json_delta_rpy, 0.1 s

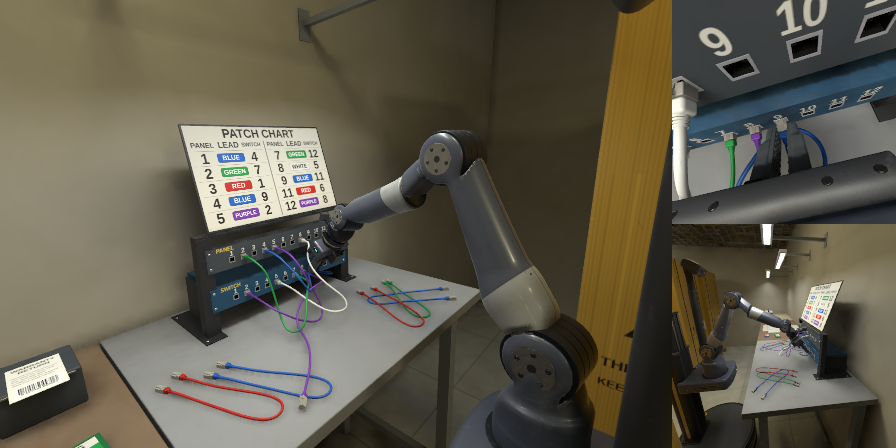R 684 -76 945, 63 -1 -77, -1 -100 0, 10. Base. Camera -25 585 1298, 66 -71 -22, -74 -68 -3

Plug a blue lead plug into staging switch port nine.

{"arm": {"position": {"x": 3.3, "y": 0.4, "z": 0.1}, "grip": 0.00}, "base": {"forward": -0.4, "left": 0.0, "turn_left": 0.0}}
